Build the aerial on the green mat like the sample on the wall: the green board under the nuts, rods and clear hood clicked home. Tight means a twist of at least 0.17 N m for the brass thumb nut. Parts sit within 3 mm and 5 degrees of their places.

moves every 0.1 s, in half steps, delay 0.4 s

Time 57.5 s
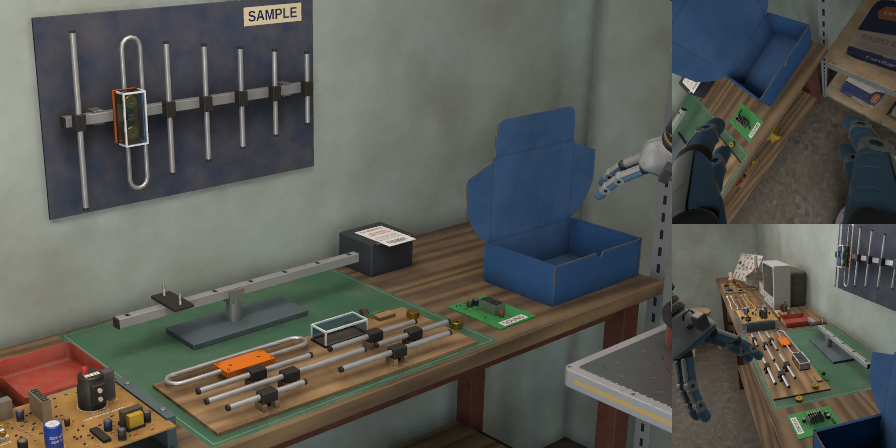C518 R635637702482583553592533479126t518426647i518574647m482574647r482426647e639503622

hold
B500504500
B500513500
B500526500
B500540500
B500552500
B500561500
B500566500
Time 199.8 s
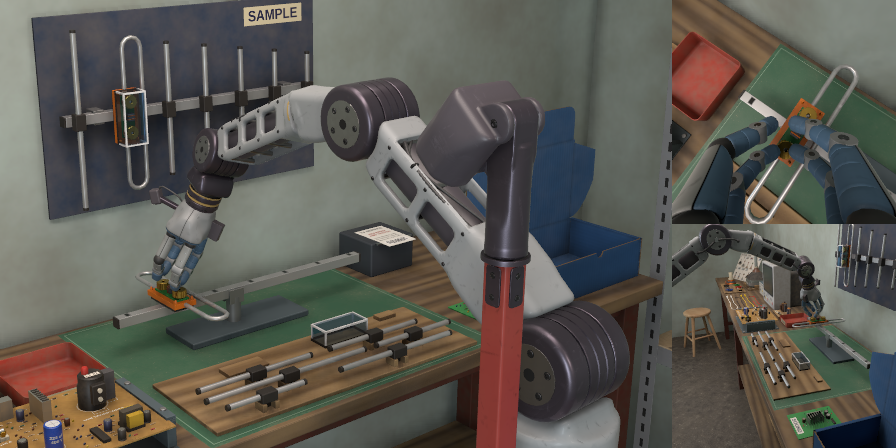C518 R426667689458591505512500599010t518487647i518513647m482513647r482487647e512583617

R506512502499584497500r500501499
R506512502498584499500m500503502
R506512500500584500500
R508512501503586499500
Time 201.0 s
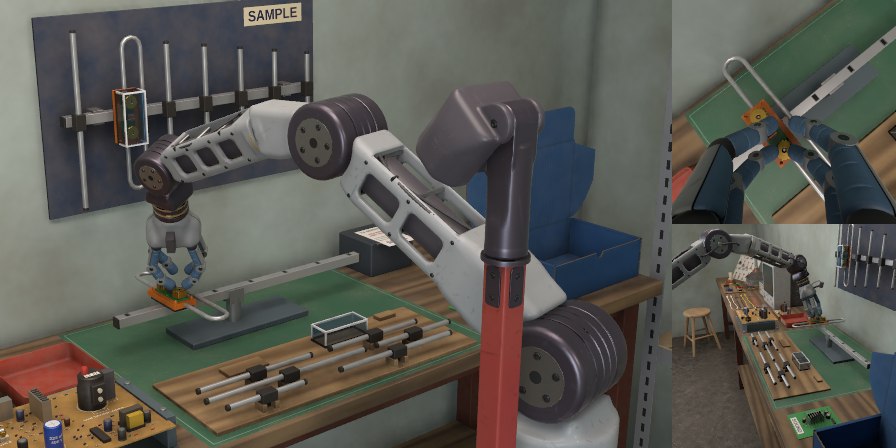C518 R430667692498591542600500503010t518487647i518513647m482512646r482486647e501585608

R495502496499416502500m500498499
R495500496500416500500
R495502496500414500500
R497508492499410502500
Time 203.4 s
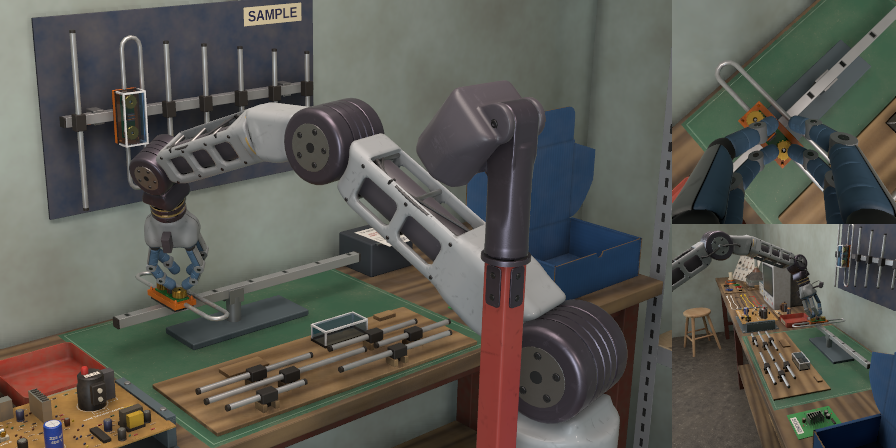C518 R431667692503591542600500493010t518487647i518513647m482511647r482486647e500587608

R493502495499414502500m500498499
R494500498499416502500m500498499
R495500496500416500500
R495500496500416500500
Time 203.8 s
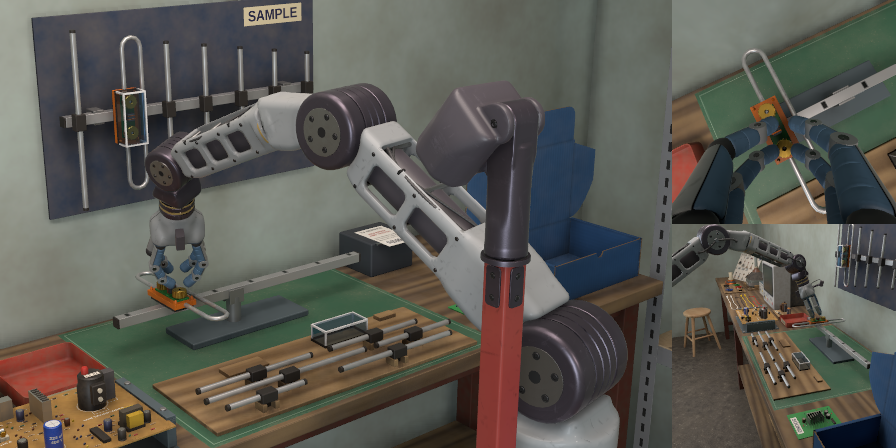C518 R429666691484591539592500538010t518487647i518513647m482516648r482487647e507579608

R496502494499414502500
R496510494499410502500
R498512495499438502500
R500516500500506500500
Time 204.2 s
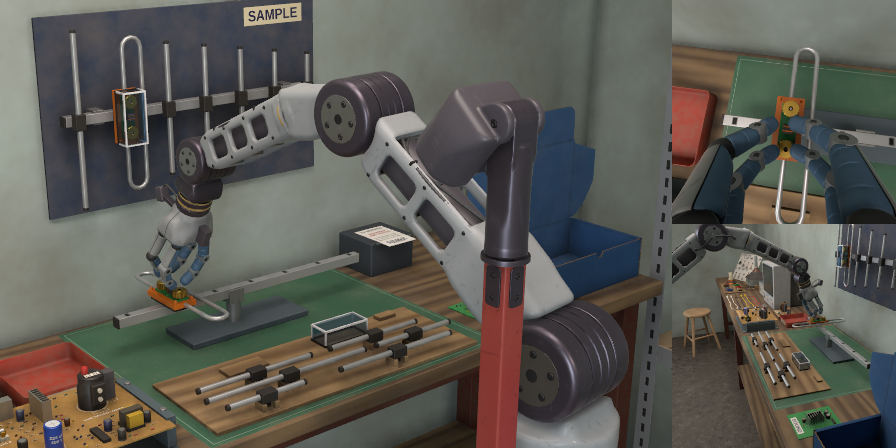C518 R427666690466591524556500583010t518487647i518513647m482514647r482487647e511578612

R501516503500562500500
R503514503501582498500
R505516504498584499500
R506514502500584500500
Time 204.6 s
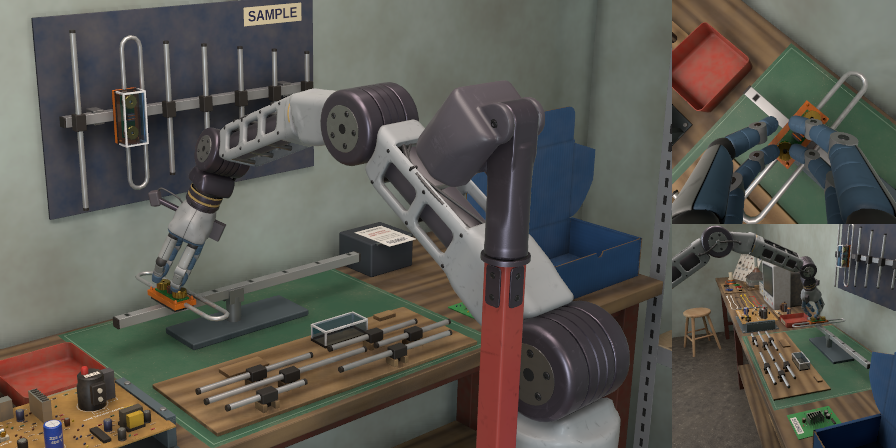C518 R426667689458591505512500599010t518487647i518513647m482513646r482487647e512582617

R506514502500584500500
R506514500500584500500
R506514500500586500500
R506512500500588500500m500502502
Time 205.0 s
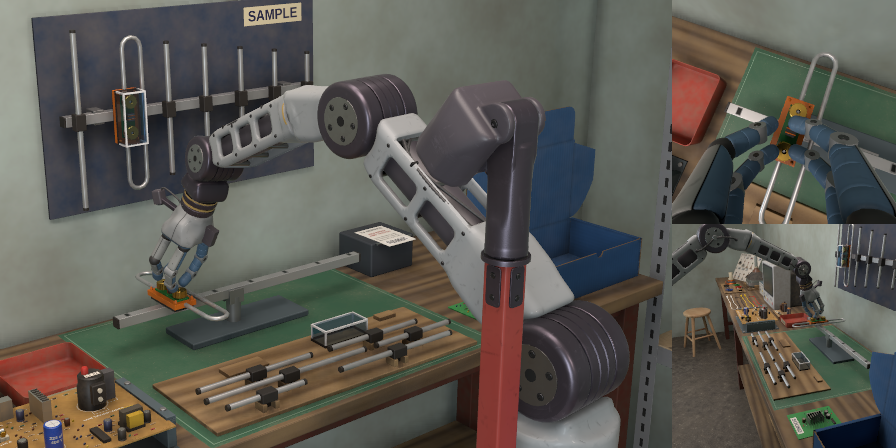C518 R427667691465591524556500583010t518487647i518513647m482513646r482486647e511578612

R506510500501592498500r500502499
R503502499501550498500
R497490497502482501500
R495488496501430503500m500502503
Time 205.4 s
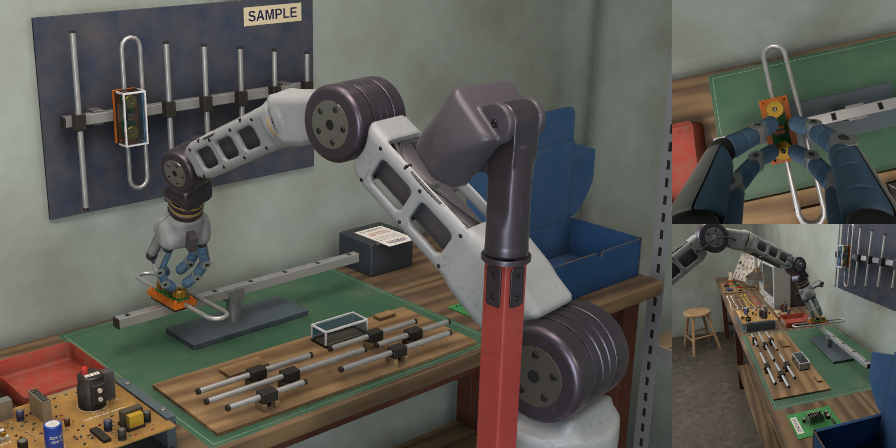C518 R429667692483591539592500539010t518487647i518513647m482512645r482486647e506580608

R494492498501412503500m500501501
R493500497500412500500m500499499
R494500498500414500500
R493500495500416500500
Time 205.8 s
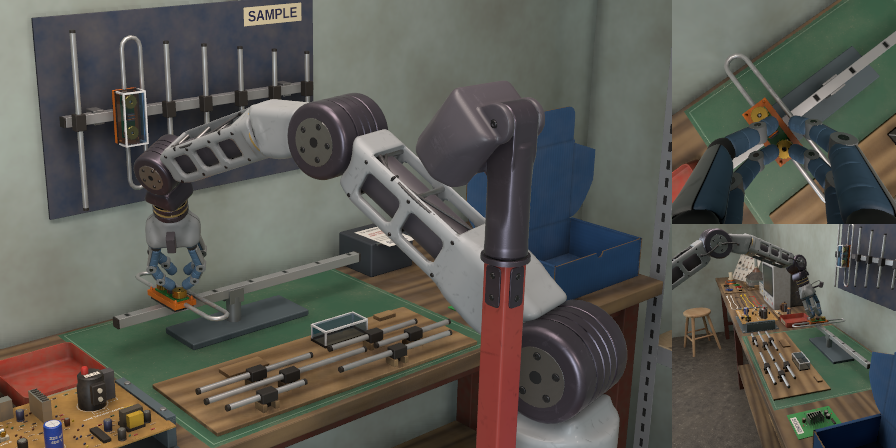C518 R430667691496591541599500511010t518487647i518513647m482513647r482487646e502583608

R495500496499416502500
R496500494499414502500
R496506494499410502500
R496512494500420500500
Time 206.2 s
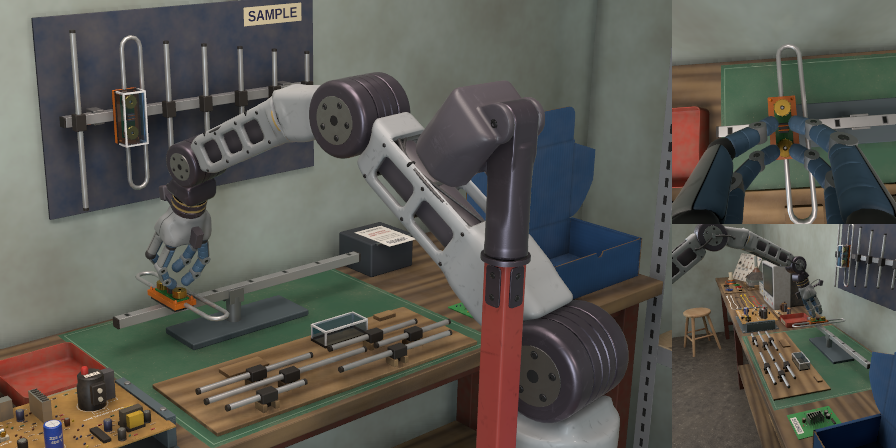C518 R428666690471591530572500570010t518487647i518513647m482513647r482487646e510577610

R498516499500478500500
R500514504500544500500
R501514503500578500500r500501500
R503514503500584500500
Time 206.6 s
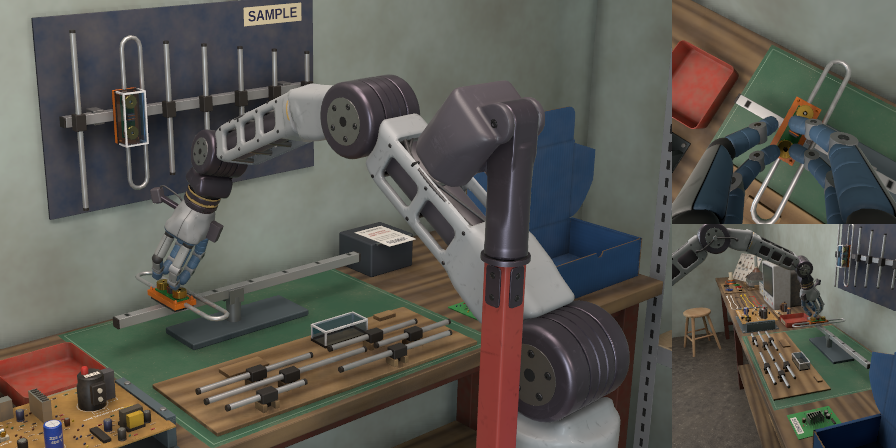C518 R427666689459591512527500596010t518487647i518513647m482513647r482487646e512580615

R506514502500584500500
R506514502498584499500m500502502
R506514502498584499500
R506514502500586500500
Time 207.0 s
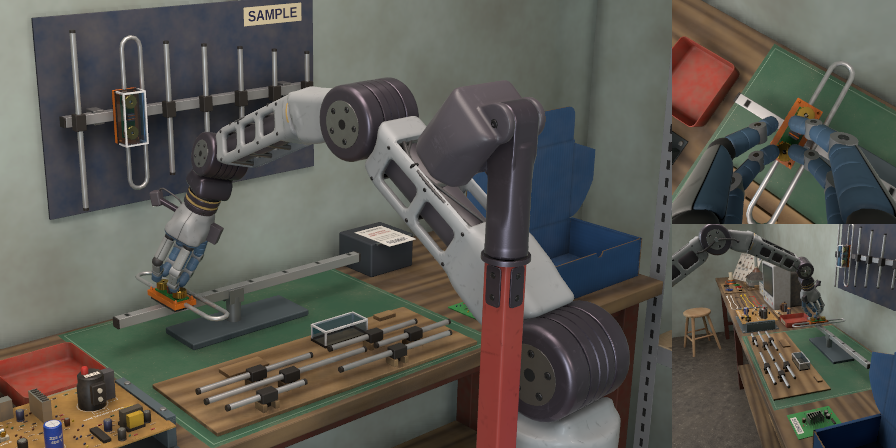C518 R426667690461590517538500592010t518487647i518513647m482512646r482486647e512580614

R506512500501588498500
R507510498501590498500m500503503
R507504498503572499500m500504503
R501494498502510501500
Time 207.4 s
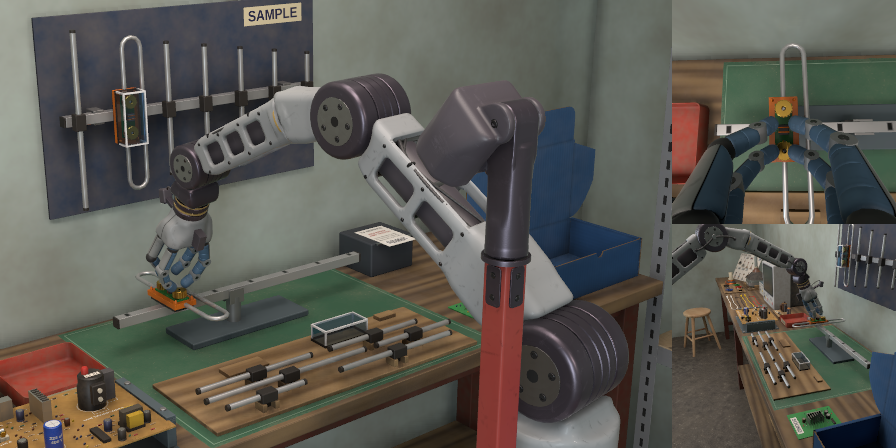C518 R428667691476591534582500557010t518487647i518513647m482512645r482486647e508578609

R494488498500448500500
R494490498499416502500m500504502
R493498497501410503500m500500499
R494500498502414501500m500498499
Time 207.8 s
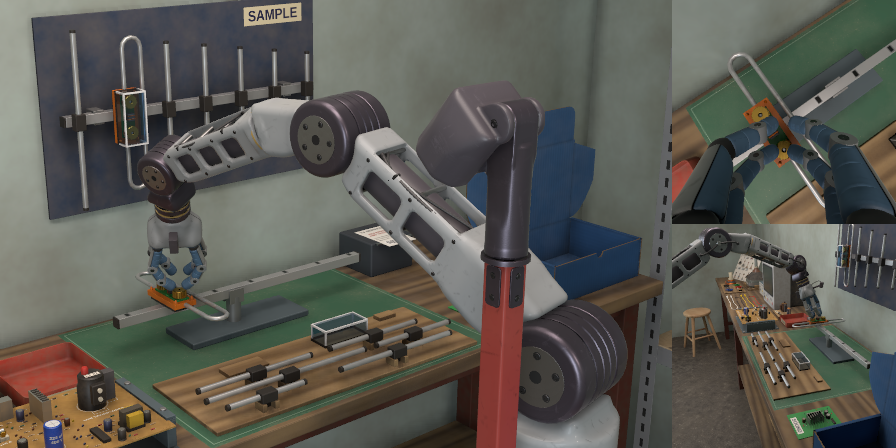C518 R430667692499591542600500502010t518487647i518513647m482511646r482486647e501584608

R493500495500416500500m500498499
R495500496500416500500m500499499
R496500494499414502500
R496504494499412502500
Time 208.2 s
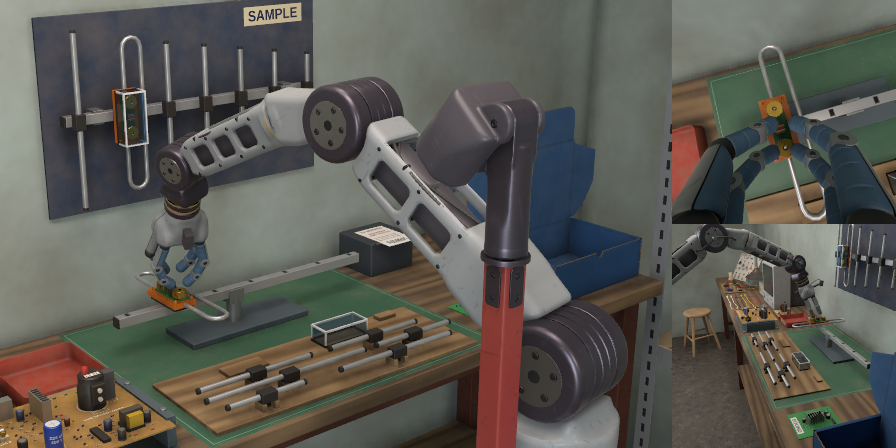C518 R428666691477591535584500554010t518487647i518513647m482515648r482487647e509577609

R496510494500410500500
R497514497500452500500
R499516502500520500500
R501514503500570500500
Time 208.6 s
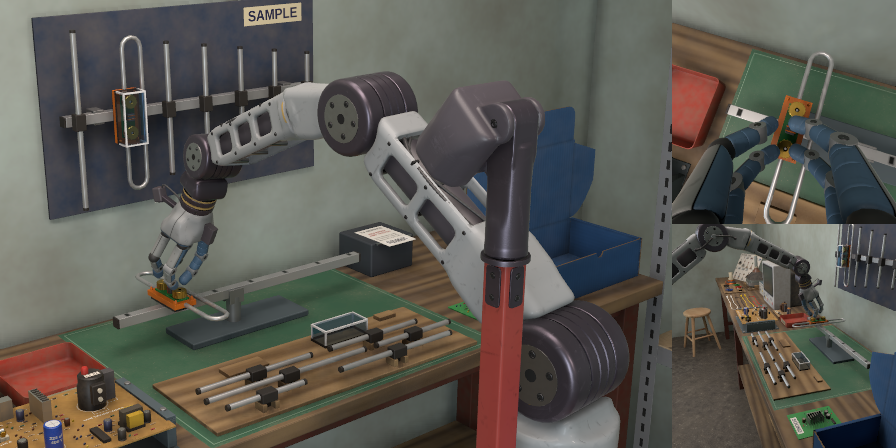C518 R427666690463591520547500588010t518487647i518513647m482513647r482487647e512578612

R505514504498584499500
R506514502498584499500
R506512502500584500500m500501502
R506512502500584500500
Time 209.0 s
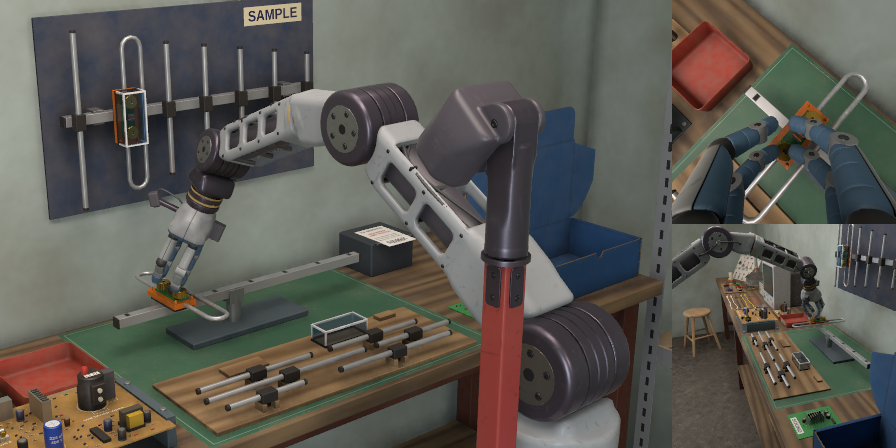C518 R426667689458591509519499598010t518487647i518513647m482512646r482487647e512582616

R506512500500584500500m500502502
R506514500500586500500
R506512500501590498500
R509508499501590498500
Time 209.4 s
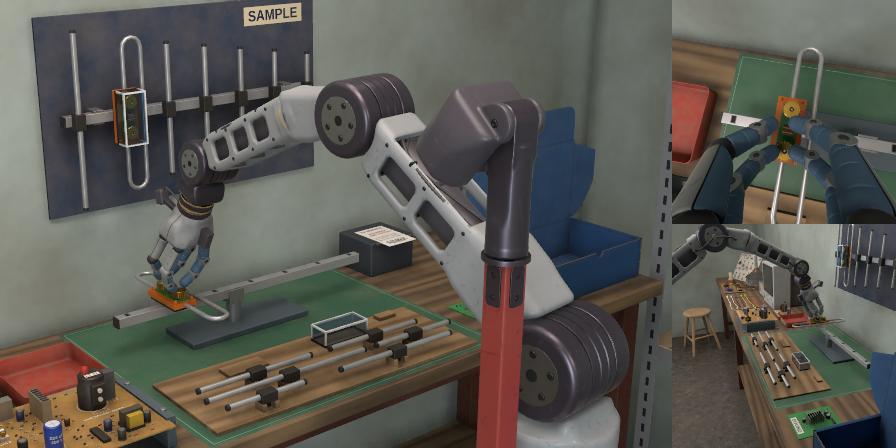C518 R428667691471590532574500567010t518487647i518513647m482512646r482487647e508578609

R507508498503566499500m500503503
R503508499502532501500m500504503
Rm500505503
hold
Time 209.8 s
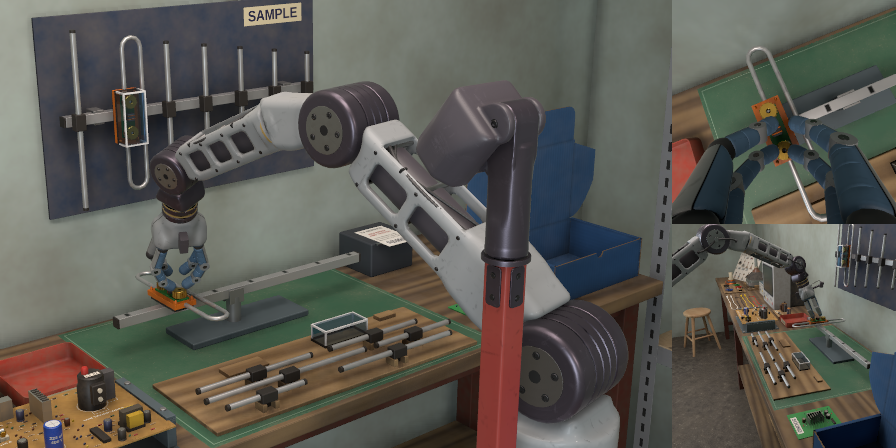C518 R429667692491591541598500522010t518487647i518513647m482512646r482486647e504582608

hold
R496498499500466500500m500506503
R493490497500430500500m500506502r500502499
R493490497502410501500m500506502r500501500
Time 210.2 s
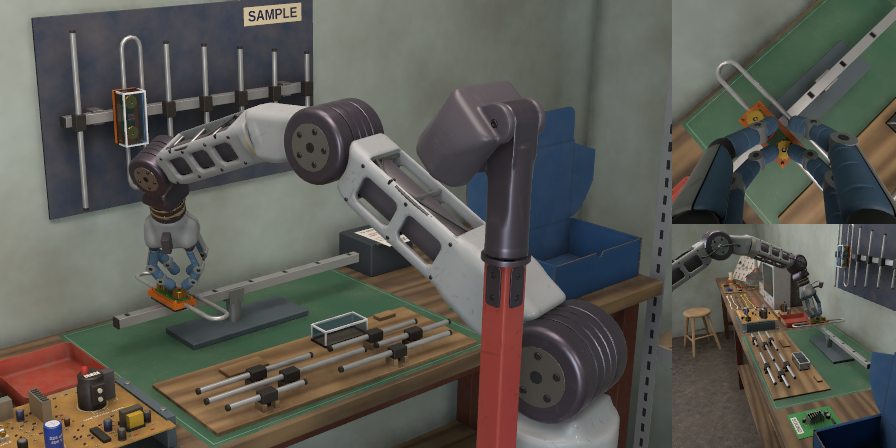C518 R430667692503591542600500493010t518487647i518513647m482511646r482486647e500586608

R493496497501410503500m500500499
R494500498499412502500m500497498
R494500498500416500500
R495500496500416500500m500498499
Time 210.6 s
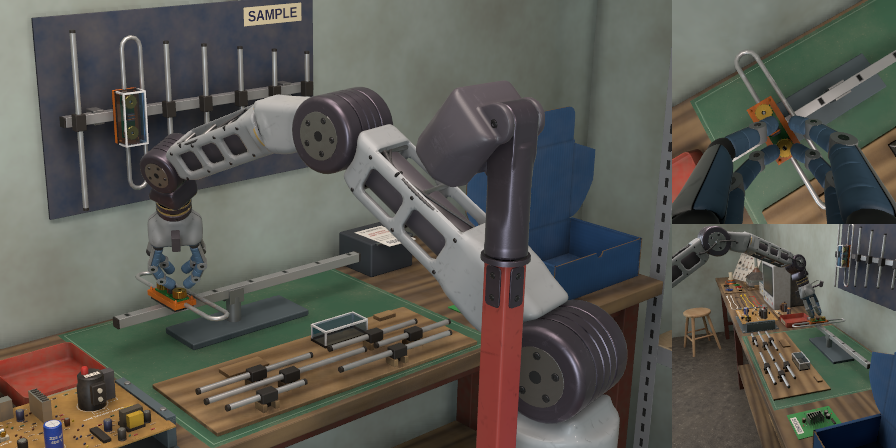C518 R429666691487591540595500531010t518487647i518513647m482517649r482487646e505580607

R496500494500416500500
R498504495499412502500
R495510492499408502500
R497514497499440502500
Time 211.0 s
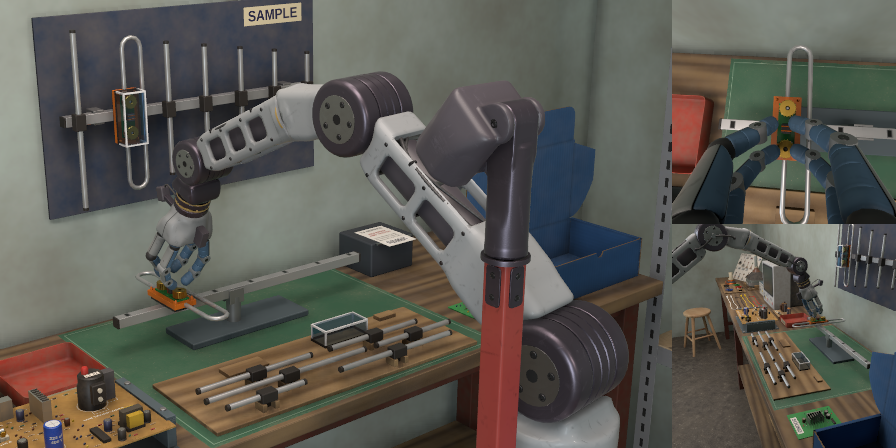C518 R427666690467591526562500578010t518487647i518513647m482514647r482487647e510577611

R497514501500506500500
R501514503500562500500
R503514503500584500500
R505514504498584499500
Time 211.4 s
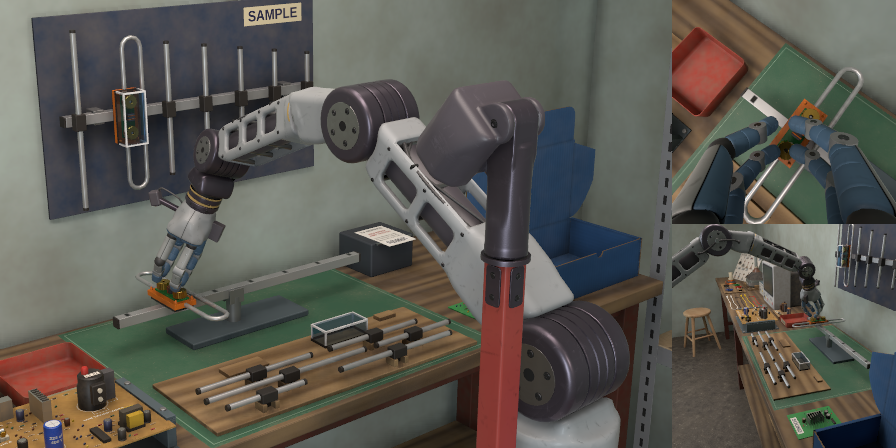C518 R426667689458590505512500599010t518487647i518513647m482512646r482487647e512583617

R506512502499582497500m500501502
R506512502499584497500
R506512500500586500500m500502503
R506514500500586500500
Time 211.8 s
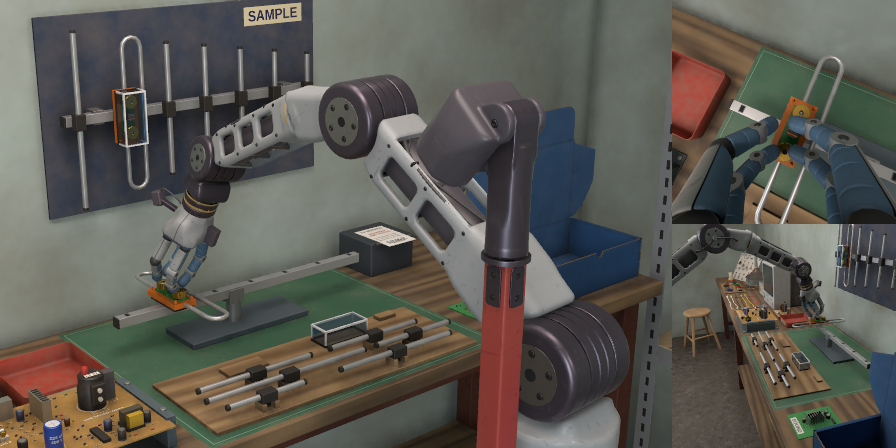C518 R427667690465590524556500583010t518487647i518513647m482512645r482487647e511578612

R506512500500588500500
R507510498501592498500m500503502
R505502498503550499500m500504502
R497492497502480501500
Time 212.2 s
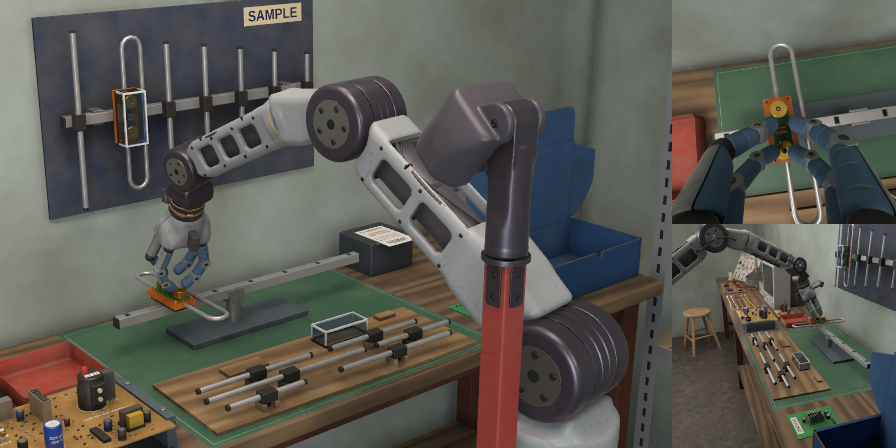C518 R428667692480591537589500546010t518487647i518513647m482512646r482487647e507579609

R494488498502430501500
R494492498502412501500
R493500495500412500500m500499499
R494500498499416502500
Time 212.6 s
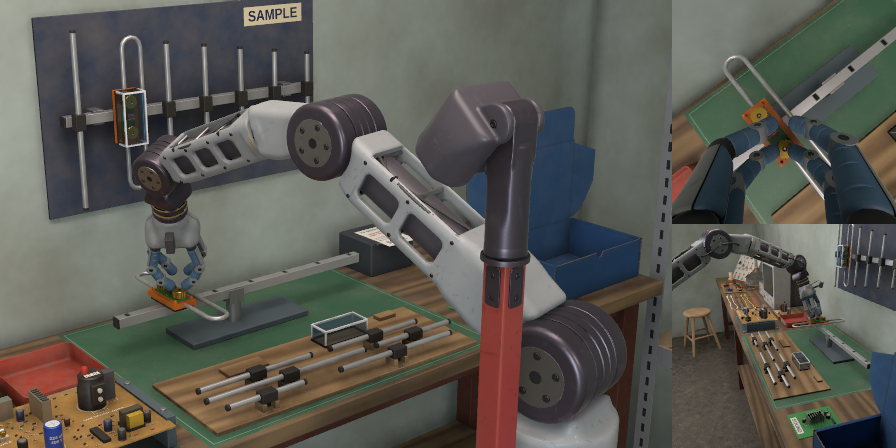C518 R430667691498591542600500505010t518487647i518513647m482512647r482487647e501585608

R493500497499416502500
R495500496499416502500
R496502494500414500500
R496506494500410500500
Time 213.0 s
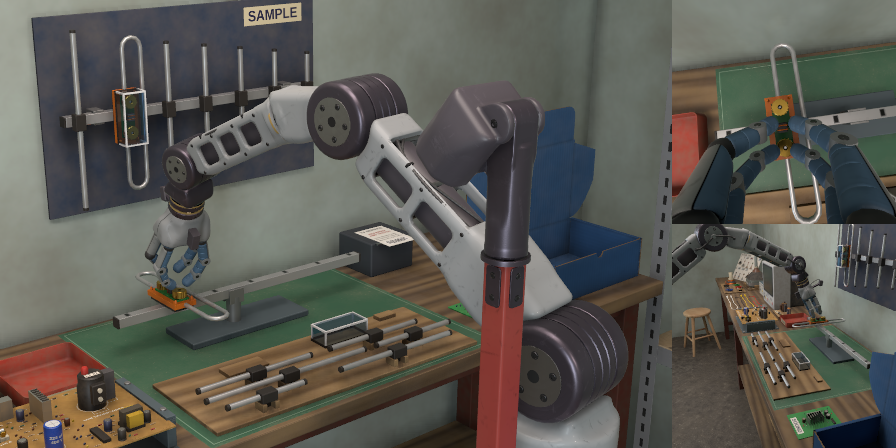C518 R428666691476591534581500559010t518487647i518513647m482514648r482487647e508578608

R498512495500420500500
R498514499499478502500
R499514502500544500500
R501514503500578500500
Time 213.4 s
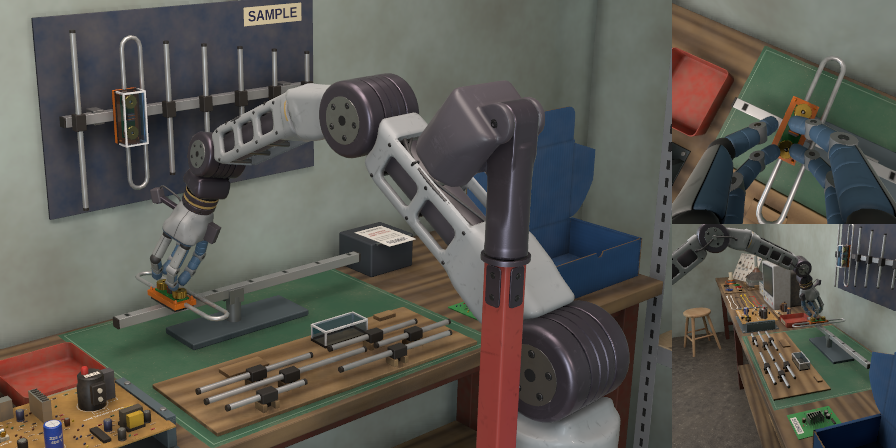C518 R426666689460591512527500596010t518487647i518513647m482513647r482487647e512580615

R503514503498584499500
R506514502498584499500
R506514502500584500500
R506514500500584500500
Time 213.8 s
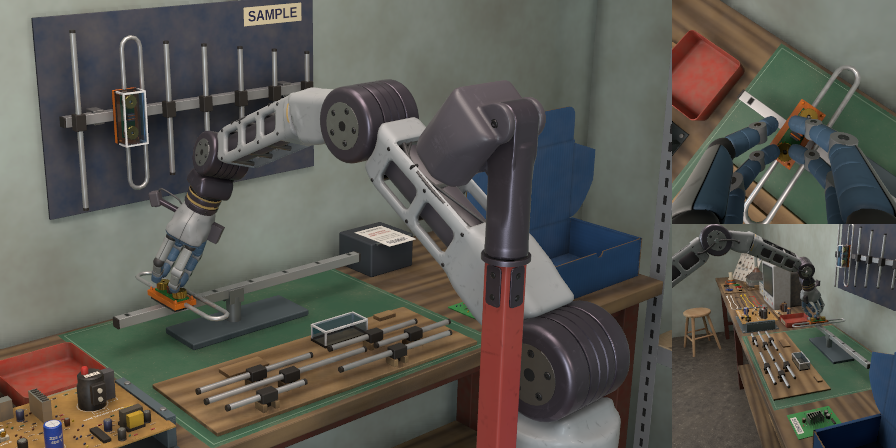C518 R426667689460590514532499595010t518487647i518513647m482513646r482487647e512581616

R506514500500586500500
R506512500500588500500m500501502
R506510500501590498500
R507504498501572498500
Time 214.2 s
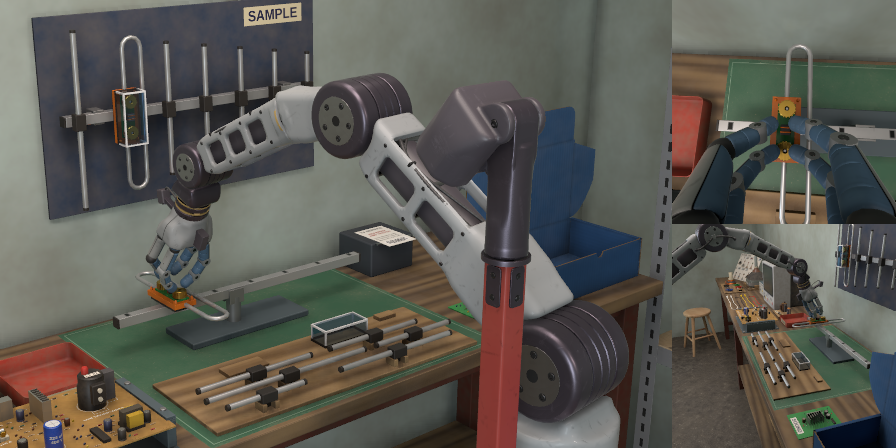C518 R428667691475590535582500557010t518487647i518513647m482513646r482487647e508578609

R501494498500510500500m500502502
R495488496502448501500
R493490497501416503500m500502501
R491498496499410502500m500500499
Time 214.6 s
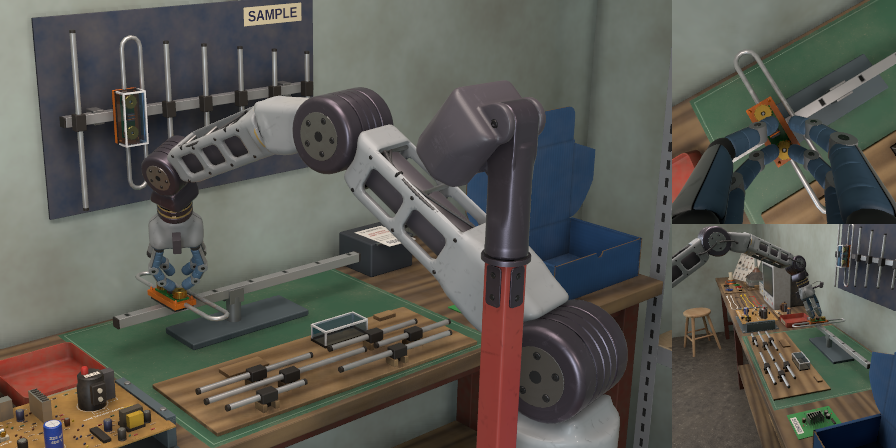C518 R430667692499591542600500504010t518487647i518513647m482512646r482486647e501585608

R494500498500414500500
R495498496500416500500
R495500496499416502500
R495502496499416502500
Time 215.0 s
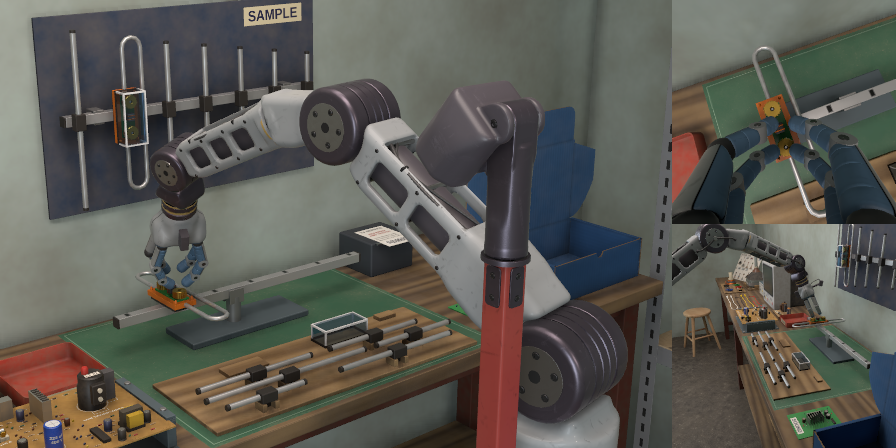C518 R428666691483591538591500541010t518487647i518513647m482514648r482487647e505580607

R496504494499412502500
R497510492500410500500
R499514497500450500500
R499516502500520500500
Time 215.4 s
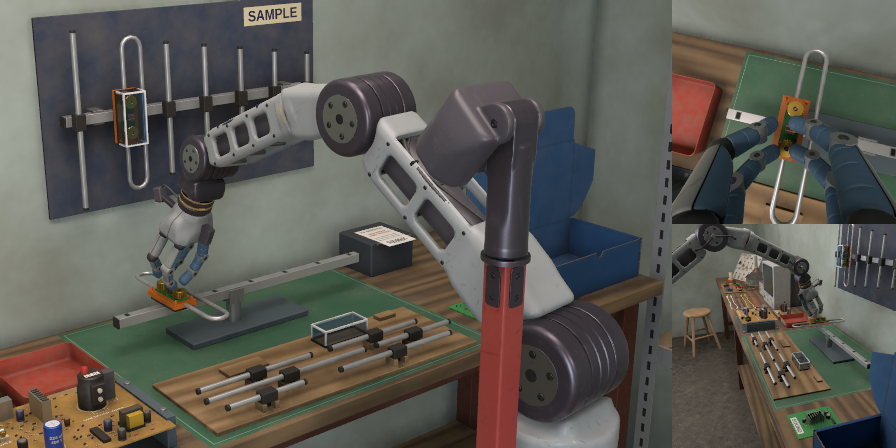C518 R427666690463591520548500588010t518487647i518513647m482513647r482487647e511578612

R500514504500570500500
R503512503500584500500
R505512504500584500500
R506512502500584500500m500502502
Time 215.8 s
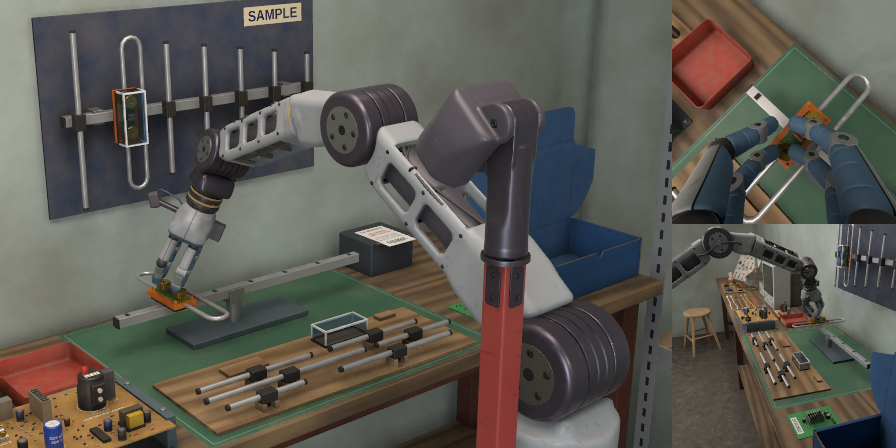C518 R426667689458591506513500599010t518487647i518513647m482512646r482487647e512583617

R506512502500584500500
R506512500500584500500
R506512500501586498500m500503503
R509510499501590498500
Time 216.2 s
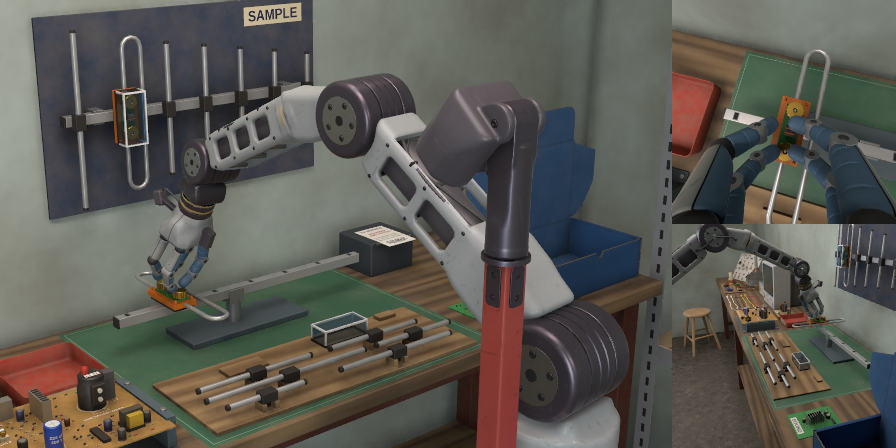C518 R427667691469590530569500572010t518487647i518513647m482512645r482487647e510578610

R509508499500592500500
R507508498500566500500
R503508499502532501500m500505502r500501499
Rm500506502
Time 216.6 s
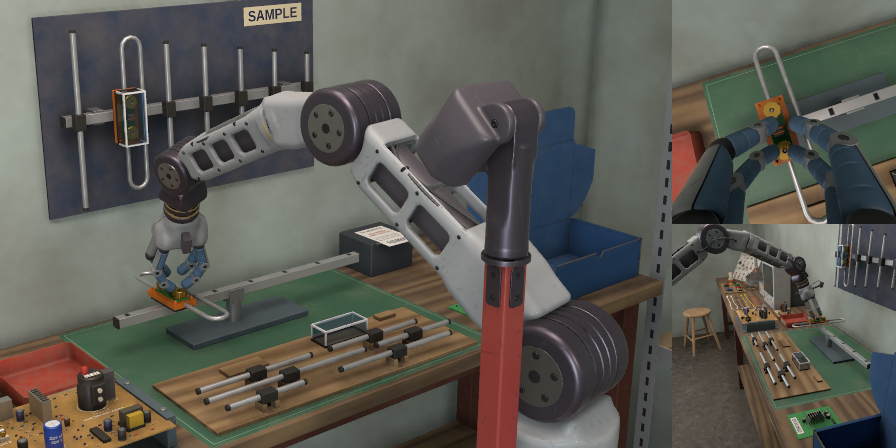C518 R429667692491591541598500522010t518487647i518513647m482511646r482487647e503582608

hold
Rm500507503
R498504499501486498500
R494494498501454498500m500507503r500502500
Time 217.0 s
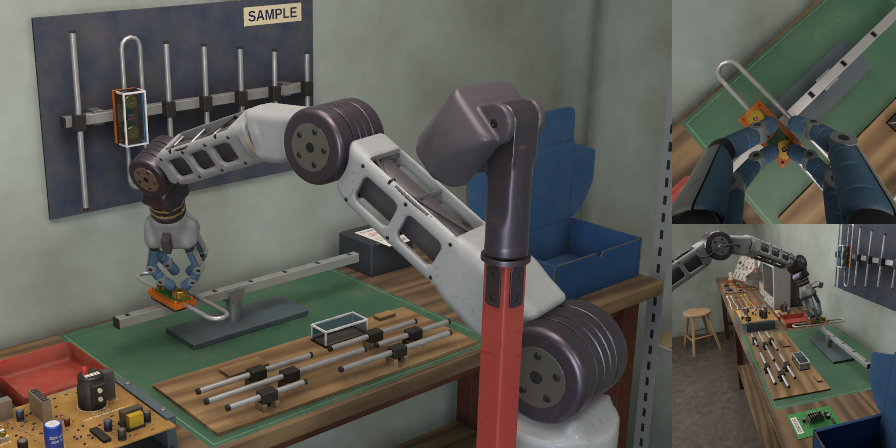C518 R430667692503591542600501493010t518487647i518513647m482511646r482486647e500586608

R494488498500424500500r500501500
R494490498499412502500m500506502
R493498497499410502500m500499499
R493502497500414500500m500496498r500499500
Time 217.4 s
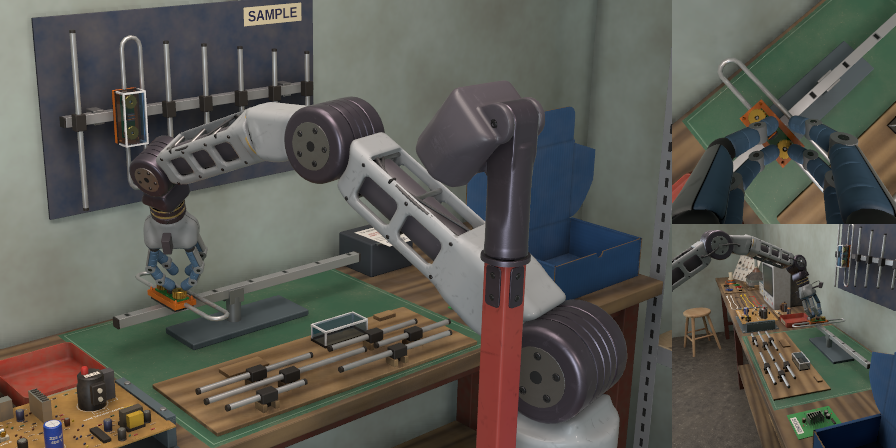C518 R430667691500591542600500500010t518487647i518513647m482512647r482487646e500586608

R495500496502416501500
R495500496499416502500
R496500494499414502500
R496506494500412500500
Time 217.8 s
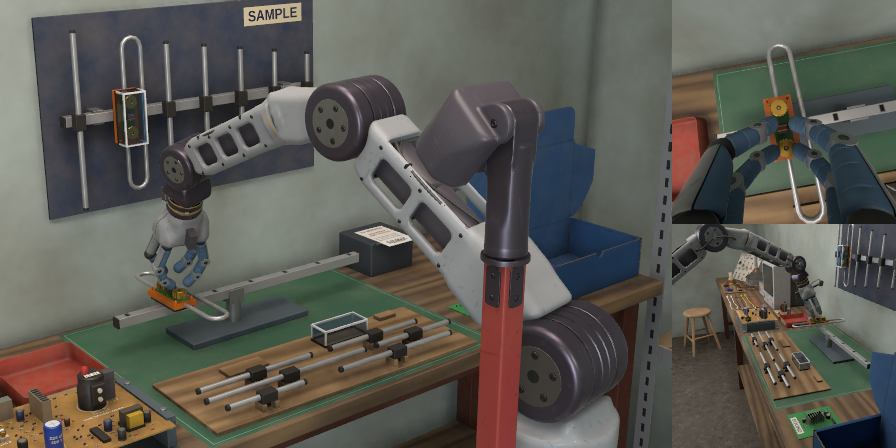C518 R428666690474591533579500561010t518487647i518513647m482516648r482487646e508578609

R497510492500410500500
R497514497500458500500
R500514504499528502500
R501514503500574500500
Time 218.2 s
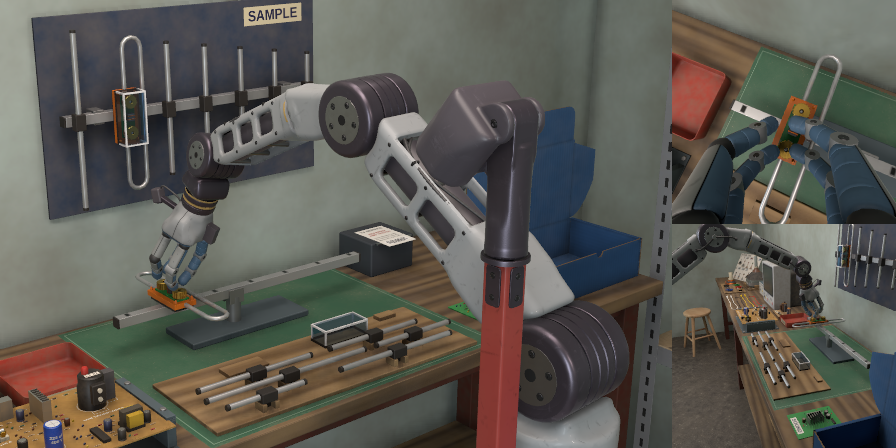C518 R426666689461591517539500592010t518487647i518513647m482514647r482487647e512578613

R505514504498584499500
R506514502498582499500
R506514502500584500500
R506514502501584498500m500502502
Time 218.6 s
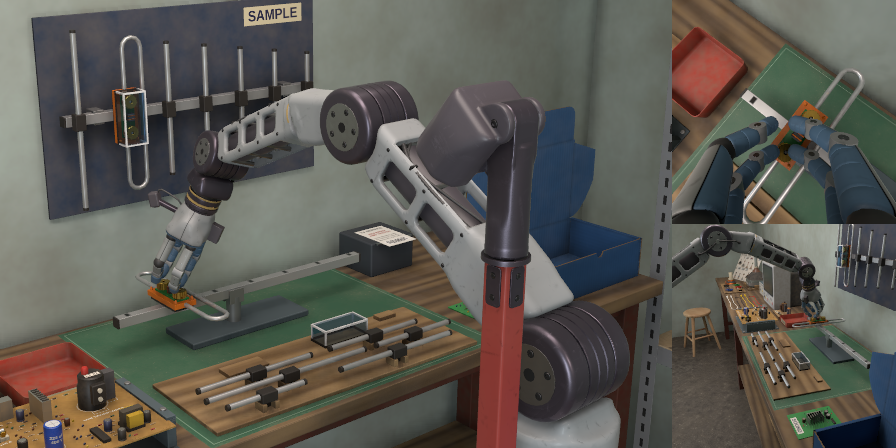C518 R426667689459590512528500596010t518487647i518513647m482512646r482487647e512582616

R506514500501584498500m500503502
R506512500500586500500
R507510498500590500500m500504503
R507508498500586500500
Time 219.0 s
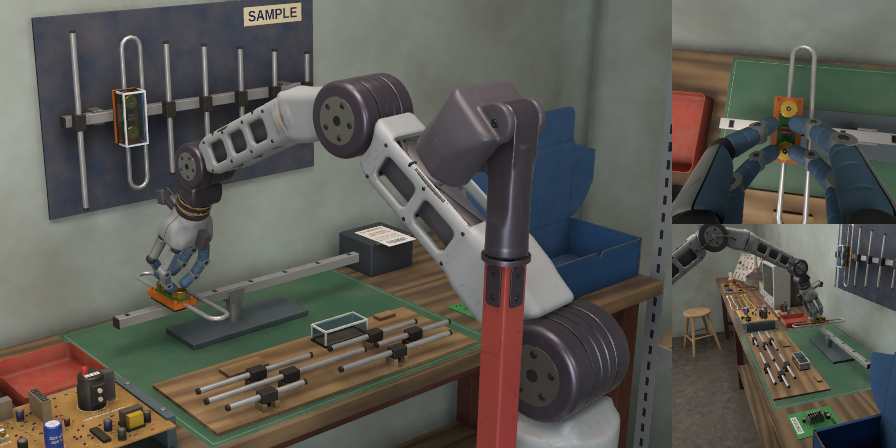C518 R427667691472590532575500566010t518487647i518513647m482512645r482487647e510578610

R503498499502530501500
R497488497502464501500m500505503
R495488496500422500500m500505502
R493496497500412500500m500501500
